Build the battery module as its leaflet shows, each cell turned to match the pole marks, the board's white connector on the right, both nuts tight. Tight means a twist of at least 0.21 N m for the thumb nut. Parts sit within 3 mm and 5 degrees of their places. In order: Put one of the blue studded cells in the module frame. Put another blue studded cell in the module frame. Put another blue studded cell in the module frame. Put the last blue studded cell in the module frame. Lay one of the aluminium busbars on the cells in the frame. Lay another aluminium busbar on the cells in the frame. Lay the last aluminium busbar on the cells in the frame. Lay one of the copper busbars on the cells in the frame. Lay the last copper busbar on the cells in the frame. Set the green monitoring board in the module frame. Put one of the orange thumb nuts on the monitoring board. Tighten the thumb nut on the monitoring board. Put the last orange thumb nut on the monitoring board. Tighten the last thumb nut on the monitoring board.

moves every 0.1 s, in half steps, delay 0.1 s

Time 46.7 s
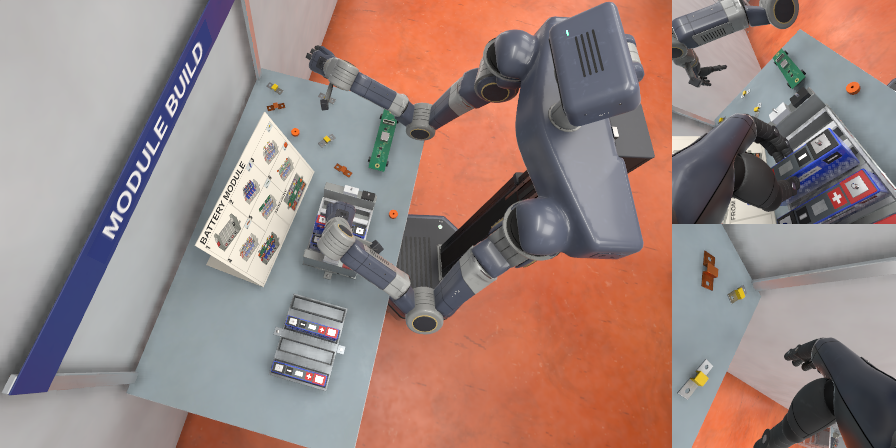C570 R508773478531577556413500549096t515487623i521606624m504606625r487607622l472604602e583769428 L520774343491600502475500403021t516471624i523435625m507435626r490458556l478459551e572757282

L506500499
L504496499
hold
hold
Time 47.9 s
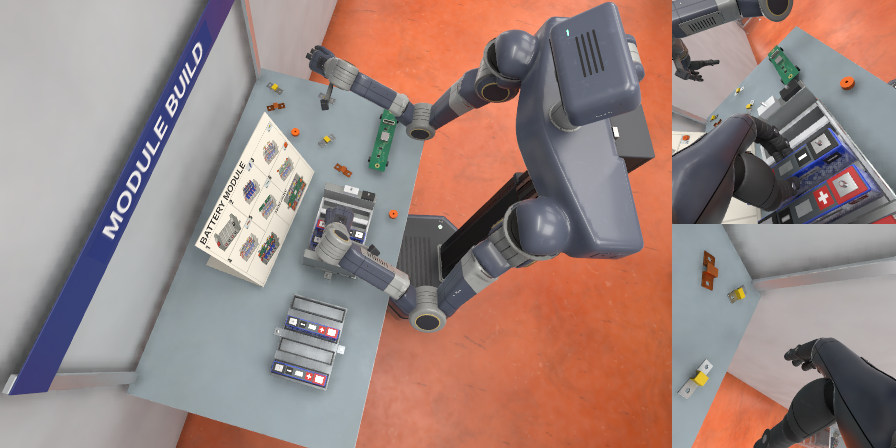C570 R508773478531577556413500549096t515487623i521606624m504606625r487607622l472604602e583769428 L520783342494600503475501403021t516471624i523435625m507435626r490458556l478459551e575760283

L500510502500500498500
L504502501
L504496501
hold
hold
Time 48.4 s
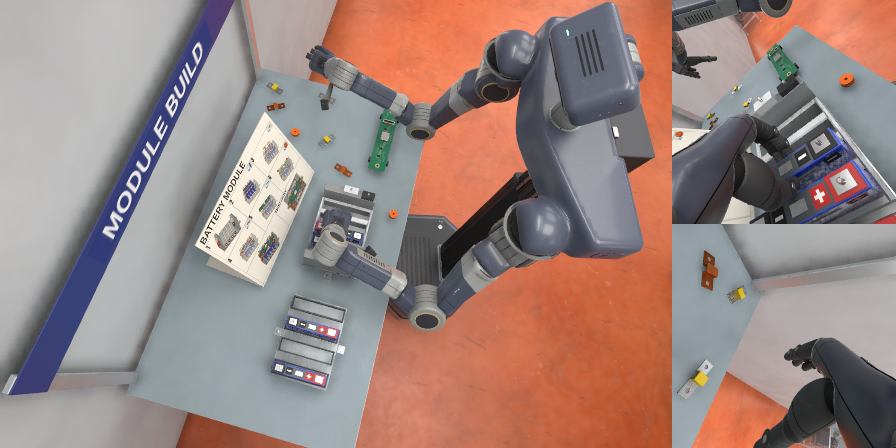C570 R508773478531577556413500549096t515487623i521606624m504606625r487607622l472604602e583769428 L519786343496600503475502403021t516471624i523435625m507435626r490458556l478459551e575760284

L504500503t501484495i499508497m499509496
Lt499500500i500501500m500501500
L504500503t500501500i500498500m500498500
Lt500502500i500497500m500497500
Lt500502500i500496500m500496500
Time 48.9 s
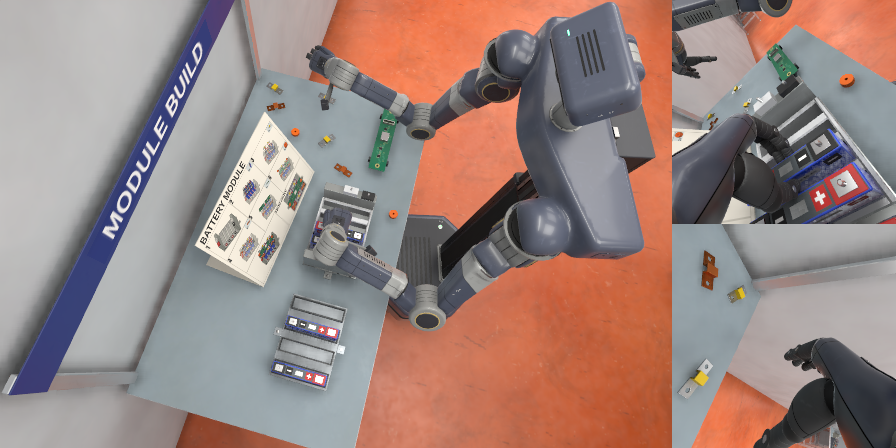C570 R508773478531577556413500549096t515487623i521606624m504606625r487607622l472604602e583769428 L519786343496600503475502403026t515474624i523434625m507434626r490458556l478459551e575760284

Li500498500
L502500500t500505500i500497500m500496500r500500501l500500501
L502492500t500506500i500496500m500496500r500500503
L500480498t500506500m499497500r500501503l501502505
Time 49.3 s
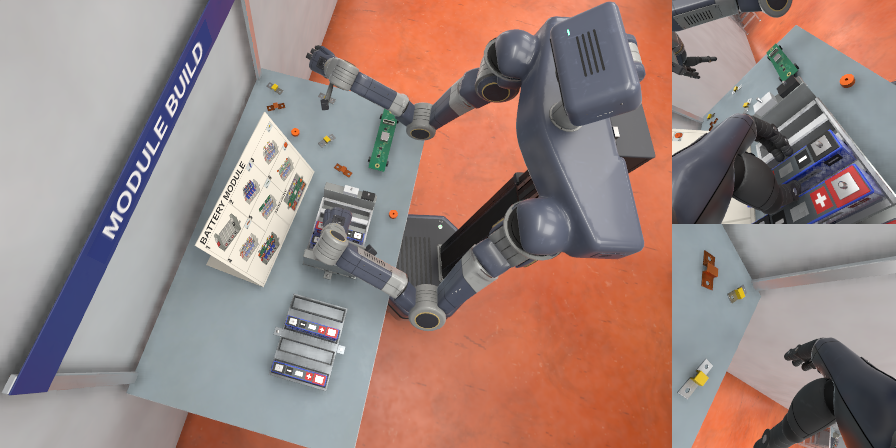C570 R508773478531577556413500549096t515487623i521606624m504606625r487607622l472604602e583769428 L519785343496600503475502403034t515478624i523429625m507428626r490458558l478458552e574760284

L500462490500500502500r500502507l500501504
L498448477499500504500r500501505l500501502e485480481
L491442454501500508500t500500501r500500504l500500502e489478470
L487446429500500510500t500498500r500500502e498480465
